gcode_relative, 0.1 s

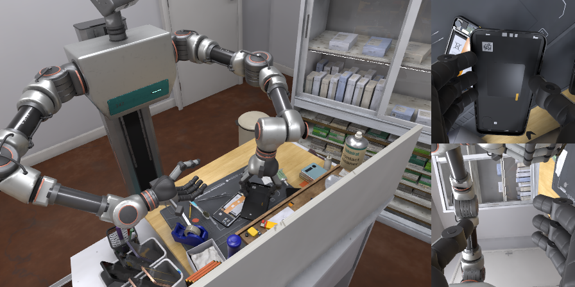R 571 -49 175, 1 100 0, -1 0 -100, 65, tips 0 -42 145, 23 40 147, 0 40 147, -23 40 147. L 677 111 75, -5 -11 -99, 82 56 -10, 56, tips 0 38 145, 23 -36 147, 0 -36 147, -23 -36 147. Base. Camera 1155 -382 792, -65 46 -60, 61 79 -6

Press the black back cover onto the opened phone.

T1 G91 G1 X0.0 Y0.0 Z0.0 A0.0 B0.0 C0.0 S64.3
T2 G91 G1 X-6.1 Y-3.6 Z6.0 A-4.7 B2.9 C2.2 S40.7
